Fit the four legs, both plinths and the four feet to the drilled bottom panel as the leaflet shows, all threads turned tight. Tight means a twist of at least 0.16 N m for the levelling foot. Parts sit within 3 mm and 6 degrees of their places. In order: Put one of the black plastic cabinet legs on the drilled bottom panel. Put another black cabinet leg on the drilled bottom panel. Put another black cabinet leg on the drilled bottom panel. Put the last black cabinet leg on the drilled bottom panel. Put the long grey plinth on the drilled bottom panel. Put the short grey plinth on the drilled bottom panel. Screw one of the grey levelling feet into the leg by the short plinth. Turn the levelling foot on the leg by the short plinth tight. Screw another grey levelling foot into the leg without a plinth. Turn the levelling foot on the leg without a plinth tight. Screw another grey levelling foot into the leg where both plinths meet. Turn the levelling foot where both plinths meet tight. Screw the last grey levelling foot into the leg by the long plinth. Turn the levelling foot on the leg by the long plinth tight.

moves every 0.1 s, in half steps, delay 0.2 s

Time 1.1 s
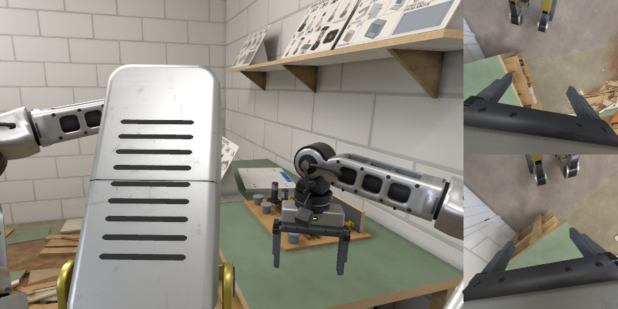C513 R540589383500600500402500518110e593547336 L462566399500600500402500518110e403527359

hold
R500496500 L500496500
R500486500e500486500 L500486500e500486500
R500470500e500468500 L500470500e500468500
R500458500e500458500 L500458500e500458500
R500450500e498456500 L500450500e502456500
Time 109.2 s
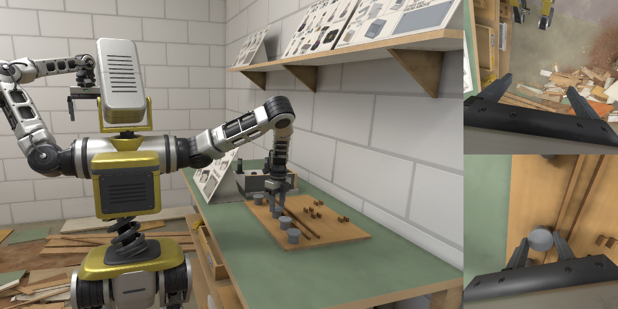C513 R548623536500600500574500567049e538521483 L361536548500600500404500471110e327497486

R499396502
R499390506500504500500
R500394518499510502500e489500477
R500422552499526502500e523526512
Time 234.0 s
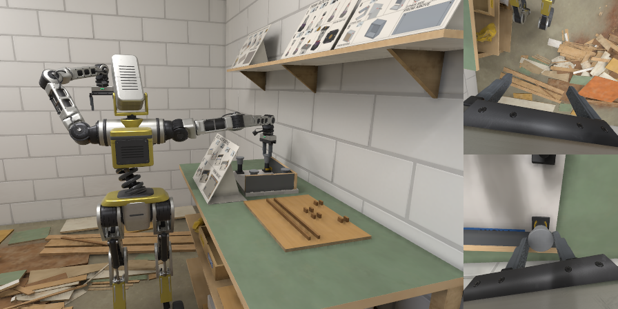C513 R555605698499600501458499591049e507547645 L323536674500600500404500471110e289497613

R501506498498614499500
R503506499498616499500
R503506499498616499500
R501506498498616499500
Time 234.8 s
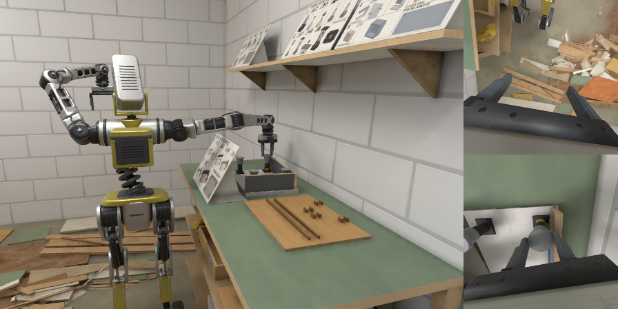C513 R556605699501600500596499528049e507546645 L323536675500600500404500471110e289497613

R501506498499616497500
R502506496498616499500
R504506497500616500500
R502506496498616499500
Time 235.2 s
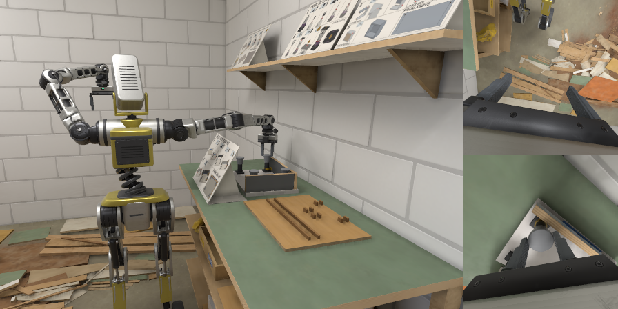C513 R556605699500600500577500436049e506547646 L323536674500600500404500471110e289497613

R501506498498616499500
R501506498498616499500
R501504498498616499500
R501504498498614499500
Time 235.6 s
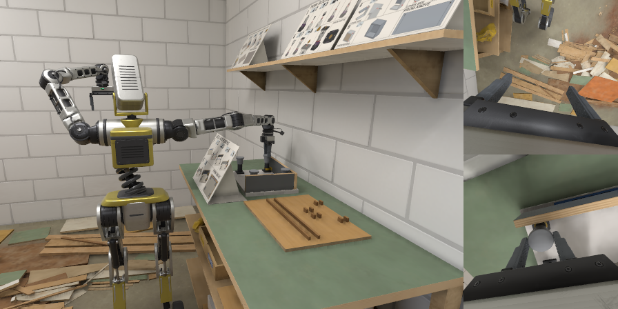C513 R556605698500600500511500401049e506546646 L323536674500600500404500471110e289497613

R499504497498614499500
R499504497498616499500
R499504497498616499500
R501504498498616499500e498500499
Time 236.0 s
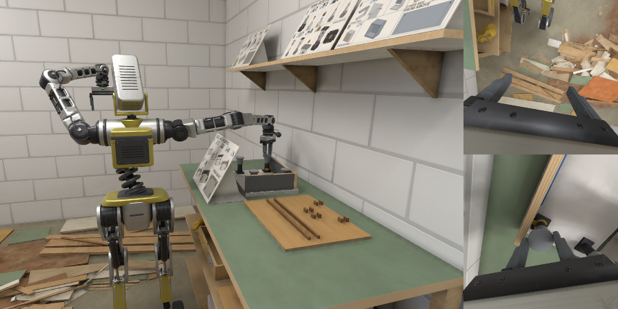C513 R556605698500600500423500436049e506545646 L323536674500600500404500471110e289497613

R501504498498616499500
R501504498499616497500
R501504498499606497500
R501504498498566499500
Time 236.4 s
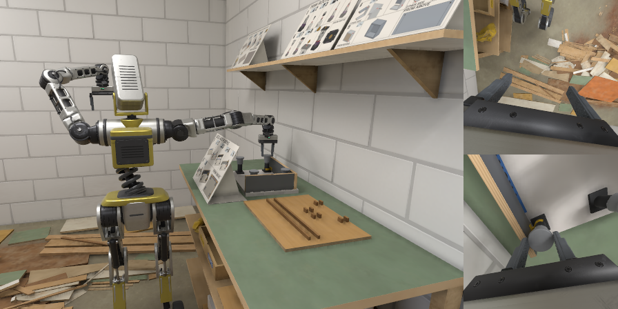C513 R555605698500600500402500518049e506544646 L323536675500600500404500471110e289496613

R501504498498524499500
hold
hold
R501504498498500499510
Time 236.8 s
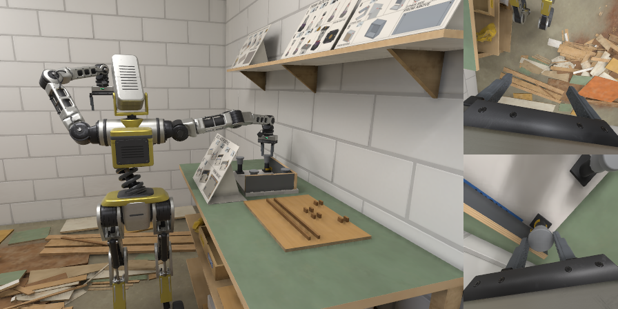C513 R555605698500600500411500546049e506543647 L323536675500600500404500471110e289496613

hold
hold
hold
R500498500500492500500
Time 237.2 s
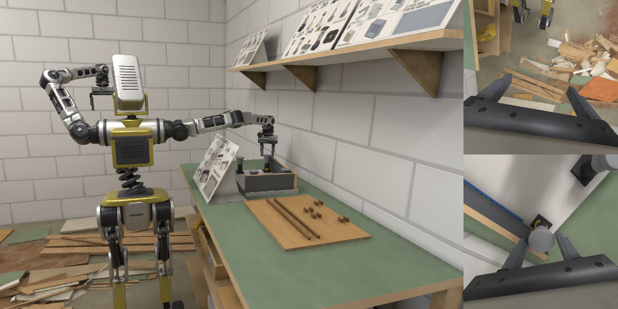C513 R555606698500600499411500546059e506544646 L323536675500600500404500471110e289496613

R502498501500452500500
R500500500500412500500
R500500500500394500500
R500500500500390500500
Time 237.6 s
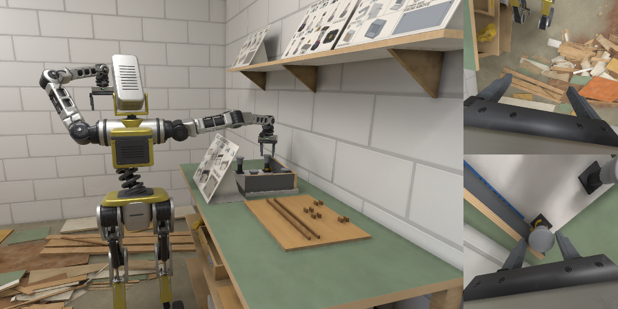C513 R556606698500600499403500522059e506544647 L323536675500600500404500471110e289496613

R500500500497388501500
R500500500497388501500
R500500500500390500500
R500500500500390500500
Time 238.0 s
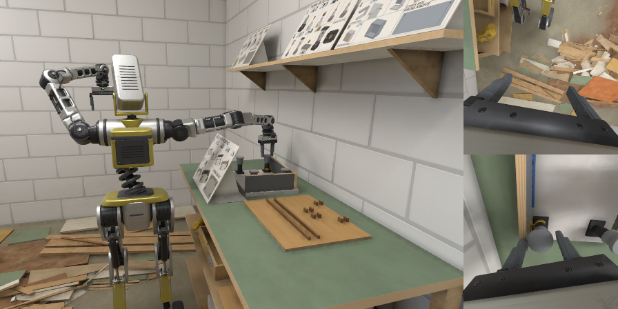C513 R556605698501600499419500442059e506544646 L323536675500600500404500471110e289496613

R502500501500390500500
R501500503499390502500
R500500500499390502500
R500500500500388500500e503506495
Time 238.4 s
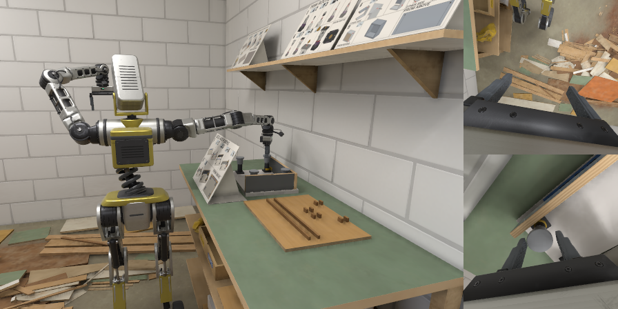C513 R556605698501600499489500401059e506545646 L323536675500600500404500471110e289496613

R500498500500388500500
R500500500497390501500
R500500500497390501500
R500500500500390500500
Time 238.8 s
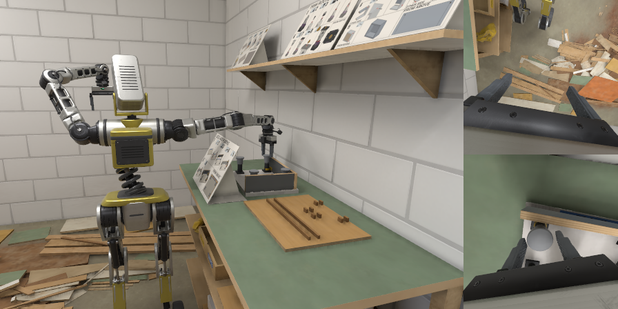C513 R556605698501600500567499426059e507546645 L323536674500600500404500471110e289497613

R500500500500390500500
R500498500499390502500
R502500501499390502500
R502500501499388502500
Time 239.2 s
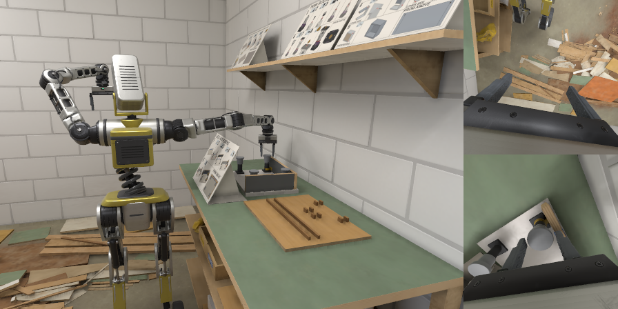C513 R556605698501600499600499501059e507546645 L323536674500600500404500471110e289497613

R500500500499388502500
R500500500500398500495
R500500500500438500500
R500498500500478500495
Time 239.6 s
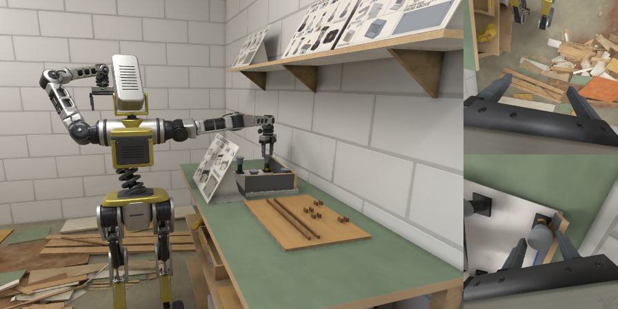C513 R556605698500600500566500575059e507547646 L323536675500600500404500471110e289497613

hold
R500500500500500500495
hold
R500500500500508500495
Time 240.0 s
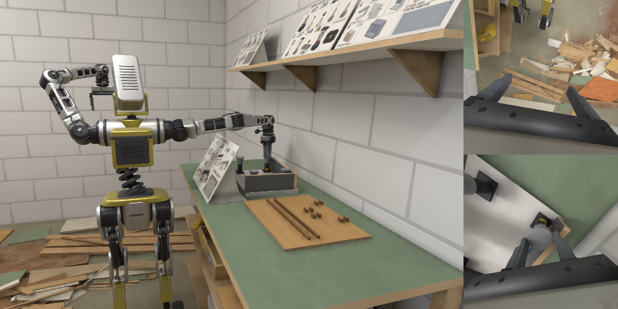C513 R556605698501600500551500586049e507547645 L323536675500600500404500471110e289497613

R500502500500548500500
R500502500500590500500
R500502500501606498500
R500502500501610498500
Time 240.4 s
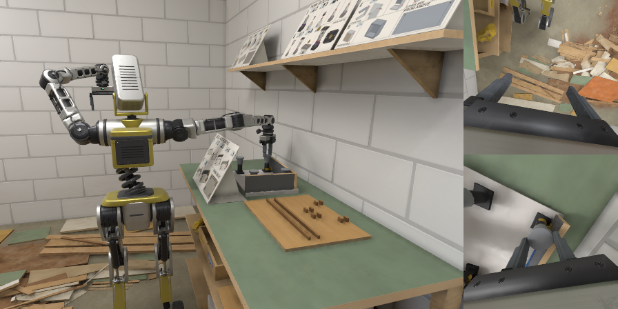C513 R556605698500600499578500563049e507547646 L323536674500600500404500471110e289497613

R502502501501612498500
R502502501501610498500e501504498
R502502501501610498500
R502502501501612498500
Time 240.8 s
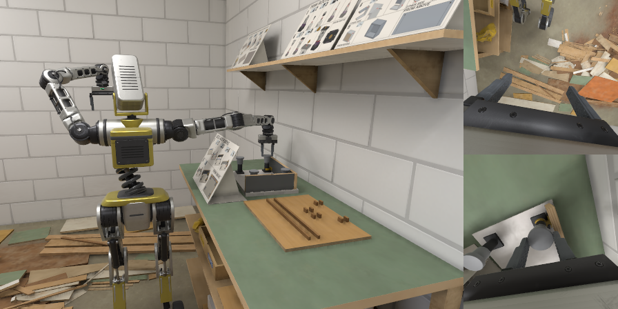C513 R555605698500600499600500495049e506546646 L323536675500600500404500471110e289497613

R504502500501612498500
R504502500499610497500
R503502499499610497500
R503502499499610497500
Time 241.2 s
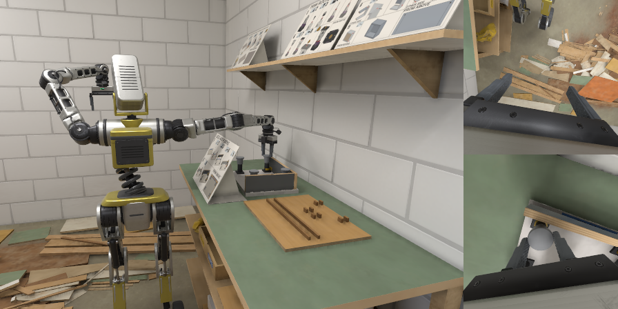C513 R555605698500600500562500422049e507547646 L323536675500600500404500471110e289497613

R503502499499612497500
R503502499499612497500
R504504497499610497500
R501504498500610500500
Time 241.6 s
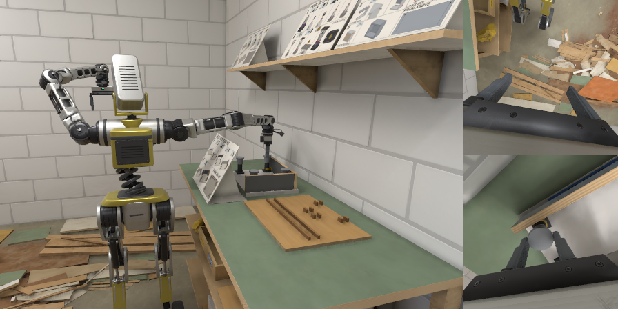C513 R555605698500600500483500402049e506546646 L323536675500600500404500471110e289497613

R501504498500612500500
R501504498500612500500
R503504499500610500500e498502499
R503504499498610499500
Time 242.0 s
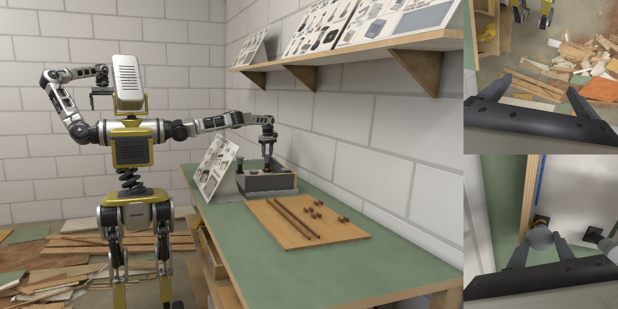C513 R556605698500600500410500457049e506544646 L323536675500600500404500471110e289497613

R502504501498610499500
R503504499501604498500
R503504499501564498500
R503504499499522497500
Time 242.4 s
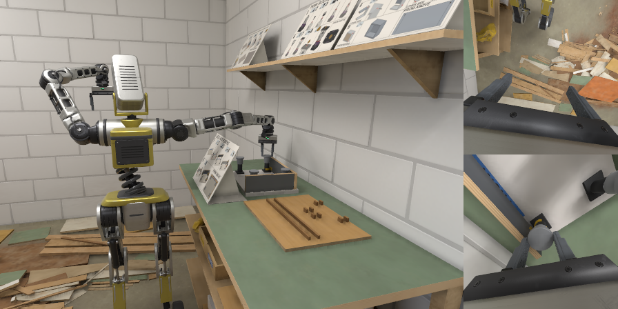C513 R555605698500600500404500528049e506545647 L323536675500600500404500471110e289497613

hold
hold
R503504499498500499510
hold
